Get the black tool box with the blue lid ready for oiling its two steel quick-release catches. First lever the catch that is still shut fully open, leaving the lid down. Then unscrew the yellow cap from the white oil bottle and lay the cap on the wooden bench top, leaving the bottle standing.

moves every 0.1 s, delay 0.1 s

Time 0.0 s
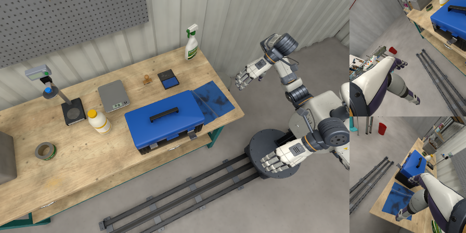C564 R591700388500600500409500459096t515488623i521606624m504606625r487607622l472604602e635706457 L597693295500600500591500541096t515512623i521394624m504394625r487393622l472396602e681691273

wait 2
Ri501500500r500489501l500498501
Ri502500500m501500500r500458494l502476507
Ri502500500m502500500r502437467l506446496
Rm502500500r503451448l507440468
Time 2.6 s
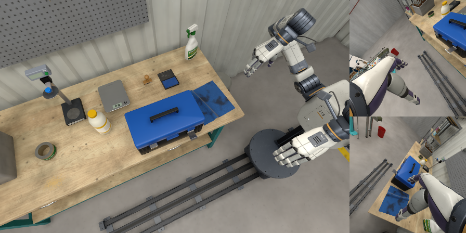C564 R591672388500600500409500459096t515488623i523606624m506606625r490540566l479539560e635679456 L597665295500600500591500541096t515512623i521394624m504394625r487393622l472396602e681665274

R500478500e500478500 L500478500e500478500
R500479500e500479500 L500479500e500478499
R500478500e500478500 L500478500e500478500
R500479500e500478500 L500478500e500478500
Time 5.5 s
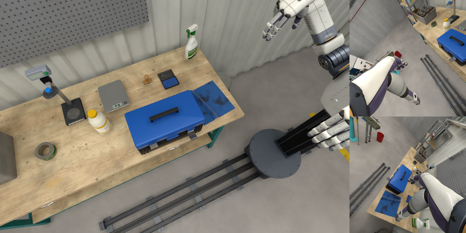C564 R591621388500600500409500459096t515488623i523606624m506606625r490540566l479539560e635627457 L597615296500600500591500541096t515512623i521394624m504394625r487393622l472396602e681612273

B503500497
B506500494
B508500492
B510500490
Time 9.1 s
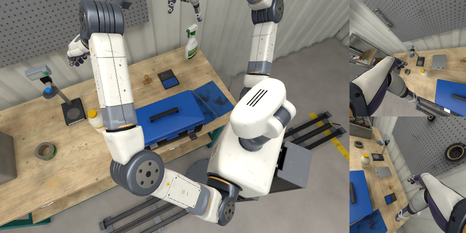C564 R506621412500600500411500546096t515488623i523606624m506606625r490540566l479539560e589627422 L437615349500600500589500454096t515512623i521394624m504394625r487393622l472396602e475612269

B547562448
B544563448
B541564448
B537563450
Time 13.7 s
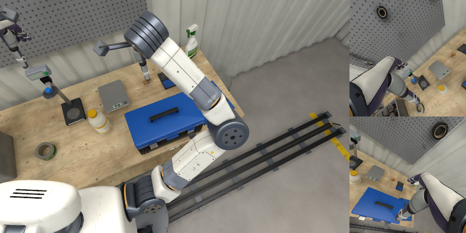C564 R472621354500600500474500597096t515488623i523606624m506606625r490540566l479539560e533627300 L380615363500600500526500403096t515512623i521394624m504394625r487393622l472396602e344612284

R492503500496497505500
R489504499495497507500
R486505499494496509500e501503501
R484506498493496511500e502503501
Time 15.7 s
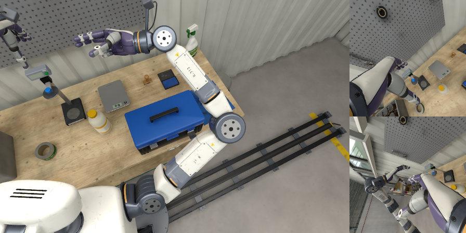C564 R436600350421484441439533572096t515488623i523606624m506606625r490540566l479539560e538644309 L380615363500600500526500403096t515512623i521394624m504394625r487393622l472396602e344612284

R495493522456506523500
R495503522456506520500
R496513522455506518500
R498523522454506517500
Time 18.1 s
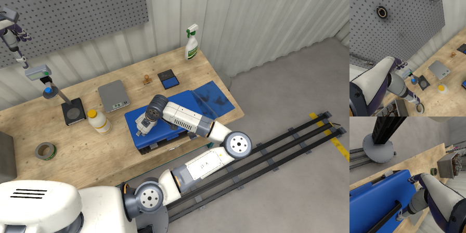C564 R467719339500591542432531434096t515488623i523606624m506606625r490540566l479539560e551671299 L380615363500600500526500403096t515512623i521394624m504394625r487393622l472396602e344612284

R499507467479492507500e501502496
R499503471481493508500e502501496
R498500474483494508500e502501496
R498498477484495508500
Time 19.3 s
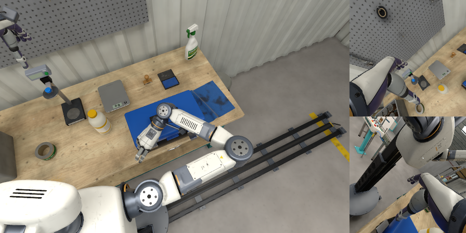C564 R464719310470594482450468420096t515488623i523606624m506606625r490540566l479539560e553674295 L380615363500600500526500403096t515512623i521394624m504394625r487393622l472396602e344612284

hold
hold
hold
R499508501 L497514498503499497500
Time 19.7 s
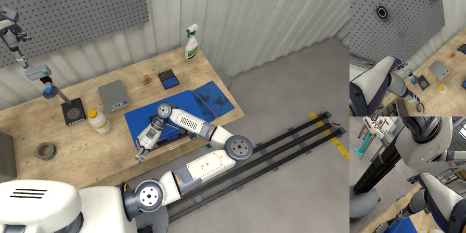C564 R464719310470593480450467420096t515488623i523606624m506606625r490540566l479539560e553674295 L380615363500600500526500403096t515512623i521394624m504394625r487393622l472396602e344612284

R498517502 L494531495506498493500
R496524504 L490546493509498489500
R494528505 L488555492511498486500e437530484
R495529504 L488561491511497484500e440534481
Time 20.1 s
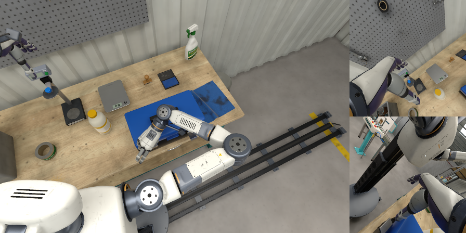C564 R463727311470593480450467420096t515488623i523606624m506606625r490540566l479539560e552675297 L378629361511599510529507404096t515512623i521394624m504394625r487393622l472396602e329618281

R498527503 L490562490510497484500e447538480
R500522502e496500508 L492563489510498484500e452542480
R500516502 L492562490510498484500e458543480
R499511501 L490564491509497483500e463545480
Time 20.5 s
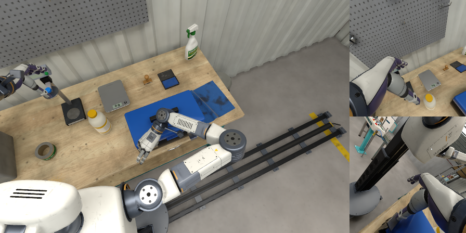C564 R462737312470593480450467420096t515488623i523606624m506606625r490540566l479539560e550676301 L374654358532591526535514407096t515512623i521394624m504394625r487393622l472396602e306633273

R499509500 L490564491509497483500e468547480
R500506499 L491563491508497483500e473550481
R502505497 L492563491508497483500e477550480
R503506495 L492565493507497483500e481551479
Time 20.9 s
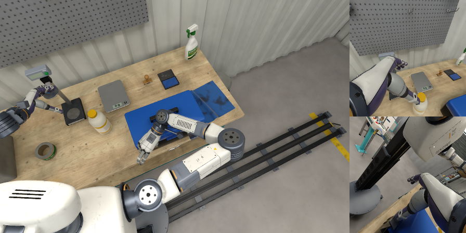C564 R462740312470594481450468420096t515487623i523606624m506606625r490540566l479539560e549675303 L371680354551576539543517411096t515512623i521394624m504394625r487393622l472396602e292653265

R504507494 L492565493507497482500e485554478
R504509493e501502498 L492564494507497482500e490555478
R503509492t501500500e502503495 L493563494507497482500e494554478
R503511492 L494563495506497482500e499554480
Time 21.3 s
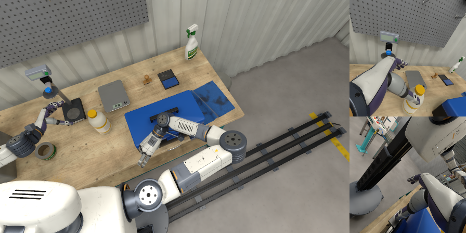C564 R463741309471594482450468419096t517490624i523606624m506606625r490540566l479539560e550676301 L368706351567557548551513415096t515512623i521394624m504394625r487393622l472396602e285675256

R504512492t498498499 L494562495506497482500e503553480
R503510495t495497499 L495552496504498486500
R501508496t494496498 L497540497503498489500
R501506498t493495498 L499530499502498491500
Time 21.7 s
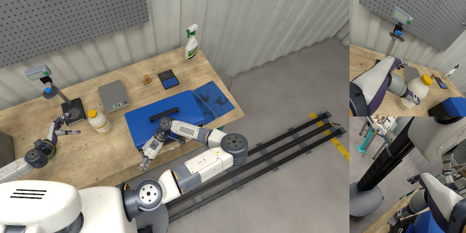C564 R465745305470593481450468420096t520491624i523606624m506606625r490540566l479539560e552677298 L367729349576537554556507417096t515512623i521394624m504394625r487393622l472396602e286696248

R501506498t492495498 L500529499502499492500e510533488
R501507499 L500528500502499492500e515543481
R501510498t493495498 L502530501502498491500e523553477
R501512498t492495497 L502528502501498492500e526550478
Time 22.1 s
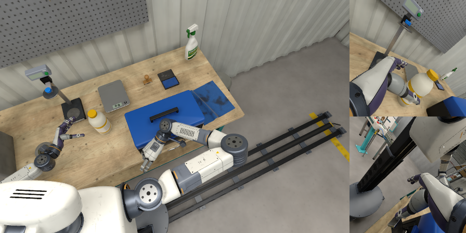C564 R465748304470593480450467420096t518490624i523606624m506606625r490540566l479539560e552677298 L367740349579526556557503418096t515512623i521394624m504394625r487393622l472396602e290711242

R501512499t492495497 L502518502
R500510501t493495497 L501506501500499498500
R499509502 L500500501
R499507502
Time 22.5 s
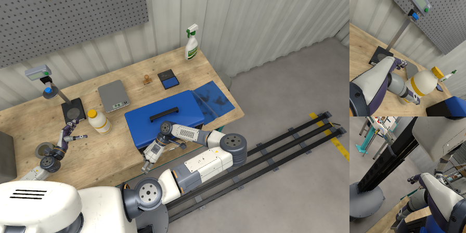C564 R466752303470593480450467420096t515488623i523606624m506606625r490540566l479539560e551678299 L368746349579521558559500419096t515512623i521394624m504394625r487393622l472396602e297724237

R499504502
Rt495495498
hold
R500501503
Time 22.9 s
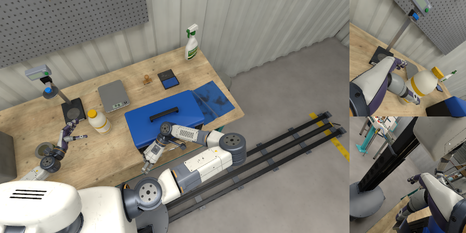C564 R466754302470593480450467420096t515488623i523606624m506606625r490540566l479539560e551679299 L368746349579521558559500419096t515512623i521394624m504394625r487393622l472396602e297724236

hold
hold
L499501501
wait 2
R502499496t496499499i500497501m500498500 L504502504
R504496491t499511501i500485501m500488500 L509503507
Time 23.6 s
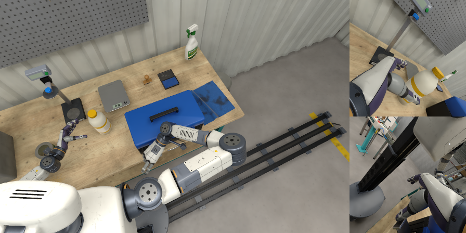C564 R466754302470593480450467420096t515488623i523606624m506606625r490540566l479539560e551679299 L367746349579521558559500419096t515512623i521394624m504394625r487393622l472396602e297724236

R502485492t502512502m500488500 L513503509e511513508
R498473498t503514502i500489500m500488500 L515503510e514517508
R490461507t502509501m500490500 L516504510e516518509
R482456515i500496500m500495500 L515504511e516517509
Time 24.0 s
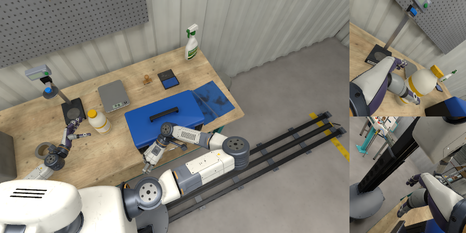C564 R466748300470593481450467420078t514499626i523590626m506594625r490540566l479539560e553678295 L372747353579521558559500419096t515512623i521394624m504394625r487393622l472396602e301729240

R473457523t500504499m500496500 L515505512e517516509
R468463528499502500500t500502500i500496500m500496500l500500499 L516505513e517516509
R465470531500512499500t501521499i500487499m500487498r500501498l500500498 L515505512e518515509
R463475532501524498500t500504500i500498500m500497500r500501500l501500500 L515504511e518515508
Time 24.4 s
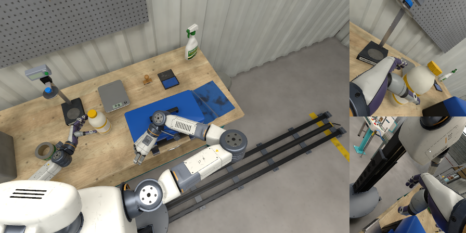C564 R456731309470593481450467420065t515506625i523586626m506586625r490540566l479539560e549674303 L379749358579521558559500419096t515512623i521394624m504394625r487393622l472396602e308736243

R461479532501537497500t500497499i501504500m500504500 L515503509e518514507
R462483531501544496500r500500501l500500501 L514503508
R466486528501542496500e499486501 L509502507
R472490523501534497500i500501500e495483506 L505501505
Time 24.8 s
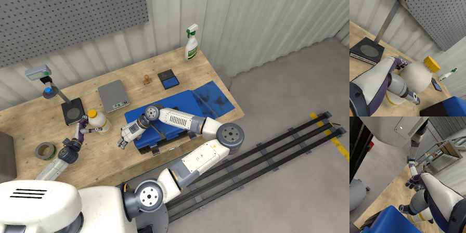C564 R441722323470595496417472451061t515509624i524585625m506585625r490541566l479539560e547671307 L385751362579521558559500419096t515512623i521394624m504394625r487393622l472396602e315741247

R475493520500530498500e490479510 L502501503
R477494518500527499500 L502501502
R479495516500525499500
R481496514500522498500e481481517 L501500500
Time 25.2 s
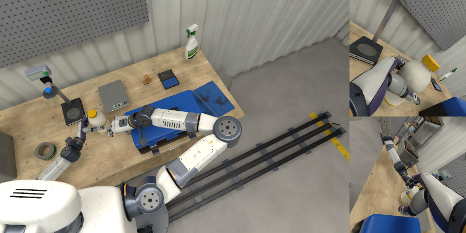C564 R430718332475596508403476493064t515507624i524586625m506586625r490541566l478539560e543662311 L387751363579521558559500419096t515512623i521394624m504394625r487393622l472396602e317742248

R481496515499521498500e482492519
R481497515499522499500e480503521
R477497519499526498500e475510528
R472496523498532498500e460512536
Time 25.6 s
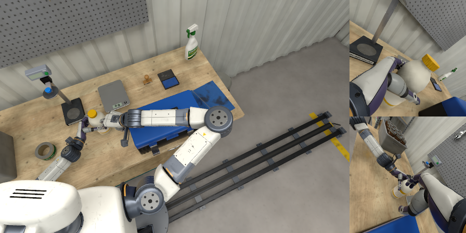C564 R422717339481597514405479523064t515507624i524586625m506586625r490541566l478539560e535658319 L387751363579521558559500419096t515512623i521394624m504394625r487393622l472396602e317742248

R466496527498538498500e445505542
R460497530497543499500e426494542
R455498533496547499500
R452501533496550499500
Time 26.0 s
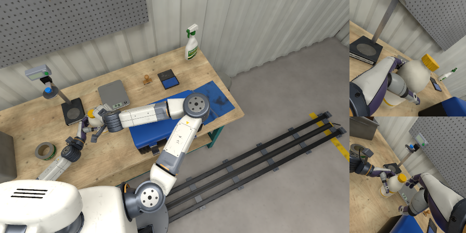C564 R409715350492598516429483569064t515507624i524586625m506586625r490541566l478539560e513660335 L387751364579521558559500419096t515512623i521394624m504394625r487393622l472396602e317742248

R453504531496551499500e399497518
R461506523496550499500e408494505
R472506515495550500500e421498497
R485503507496550502500e439505494
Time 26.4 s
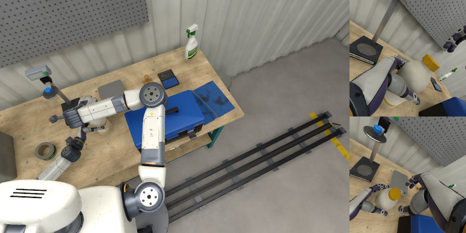C564 R391716362503599511492489599064t515507624i524586625m506586625r490541566l478539560e474657343 L387751364579521558559500419096t515512623i521394624m504394625r487393622l472396602e317742248

R496502502496551503500e450497490
R501501501497551503500e458486486
R501499501498548503500e465491487
R500499500499540503500e476510494
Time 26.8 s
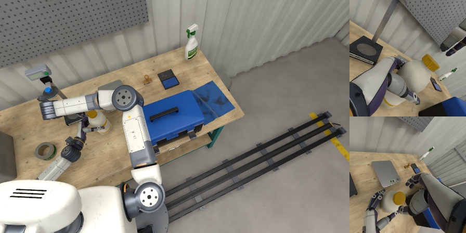C564 R387717364503600502560496580064t515507624i524586625m506586625r490541566l478539560e452656340 L387751364579521558559500419096t515512623i521394624m504394625r487393622l472396602e317742248

R500500500499529502500
R501501501499515501500
R501501501500505501500
hold
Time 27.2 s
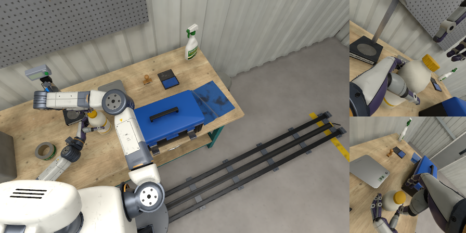C564 R387717364501600500588500547064t515507624i524586625m506586625r490541566l478539560e444659338 L387751363579521558559500419096t515512623i521394624m504394625r487393622l472396602e317742248

R500499499500500500500
hold
hold
R500505500500502500500t500504500i500496500m500496500 L500500499t500496501i500505501m500505500r500505500l500503502
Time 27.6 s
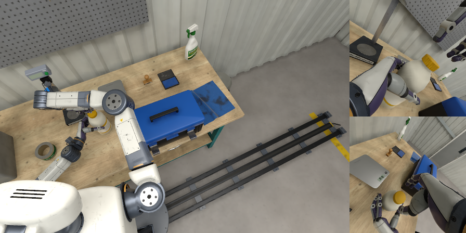C564 R387717364500600500589500545064t515507624i524586625m506586625r490541566l478539560e445659338 L387751363579521558559500419096t515512623i521394624m504394625r487393622l472396602e317742248

R501510499500504500500t500513500i499495500m500495500r500500499l500500499 L501499497
R501516499500506500500t500503500i500497500m500497500r500499500l501500500 Lt500496501i500507501m500505500r500505500l500503502
R500518499500508500500t500515498i499493499m500493499r500500499l501500499 Lt500493500i500506500m500505500r500505500l500504502
R500519499500508500500t500496500i500501500m500500501r500500501l500500501 Lt500494500m500505500r500505500
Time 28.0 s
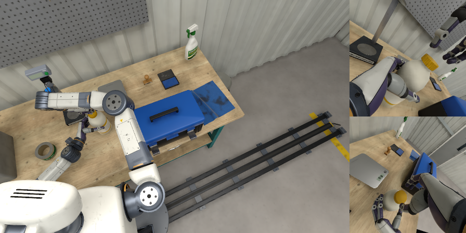C564 R388721363500600500591500541052t515515624i523582626m506582625r490540566l479539559e444662338 L387751363579521558559500419093t515508624i521400625m504399625r488398622l472399604e317742248

R500517499500507500500i500502500 Lt500495500i500499500m500505500r500505500l500503501
R500512500500505500500m500503501 Lt499500500m500505500r500505500
R500509500500504500500 Lt500490501i500507501m500502500r500506500l500505502
Lt501470500i500518501m500507500r500504500
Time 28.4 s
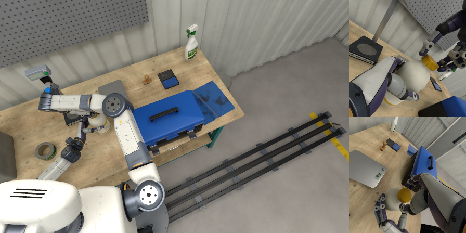C564 R387728363500600500595500531054t515512624i523582625m506582626r490540567l478539560e442667338 L387751363579521558559500419086t515504624i521401625m504403625r488404621l472403606e317742248

Rr500500499 Lt503451494i499526500m500512500r500506501
Lt503447492i499527500m500514500r500507501
Lt503447490i499527499m500515499l501501501
Lt503448491i499528499
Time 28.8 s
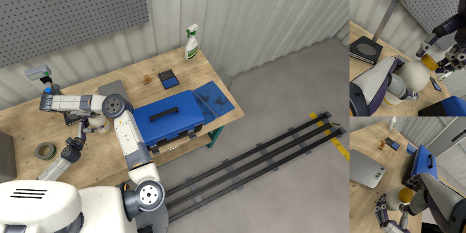C564 R387729363500600500596500530056t515511624i523582625m506582626r490540566l478539560e441668338 L387751363579521558559500419081t515500624i521405626m504404625r487405622l472407608e317742248

hold
Rt500505500i500495500m500494499 Lt503446489i499530499m500516499
hold
Rt500505500i500495500m500495500
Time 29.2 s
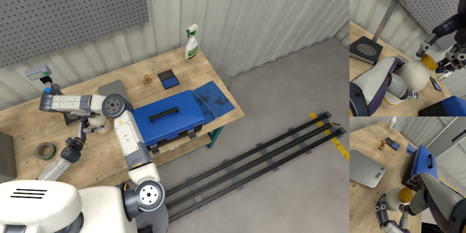C564 R387729363500600500596500530054t515512624i523581625m506581626r490540566l478539560e441668338 L387751363579521558559500419080t516500625i521405625m504404625r487405622l473408608e317742248

Rt500504500i500495500m500495500
Rt500504500i500495500m500495500
Rt499504500i500495500m500495500
Rt499500500i501500500m501500500
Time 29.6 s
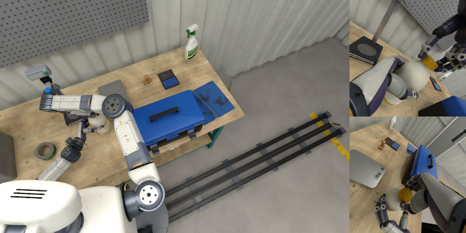C564 R387729363500600500596500530042t516517624i523575625m506574625r490540566l478539560e442668338 L387751363579521558559500419080t516500625i521405625m504404625r487405622l473408608e317742248

Rt501518496i499492498m500492497r500500499l501500498
Rt503536489i498483496m499483494r500500497l501500497
Rt505548479i497476492m499477490
R500500500500498500500t505546480r500500497l501500497 L500501500
